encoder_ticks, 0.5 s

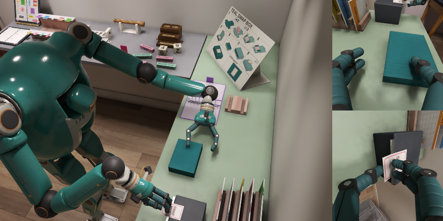R joints 31 24 -7 114 13 -91 23, 547 -244 85, 65 -2 -76, 76 0 65, 14, tips 0 -16 145, 12 15 146, -12 15 146. L joints 63 18 -2 33 85 -83 -1, 610 63 55, 4 -91 -41, -100 -6 4, 86, tips 0 52 146, 12 -50 147, -12 -51 147. Torso joints 474. Base. Camera 719 -611 989, -24 64 -73, 95 30 -5
2398,2317,1966,3350,2195,1017,2311,14,0,-16,145,12,15,146,-12,15,146,2761,2248,2029,2418,3011,1099,2037,86,0,52,146,12,-50,147,-12,-51,147,474,0,0,2048

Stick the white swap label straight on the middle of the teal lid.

2399,2317,1967,3347,2195,1019,2310,10,0,-14,146,12,14,147,-12,14,147,2761,2248,2029,2418,3011,1099,2036,86,0,53,146,12,-51,147,-12,-51,147,474,0,0,2048
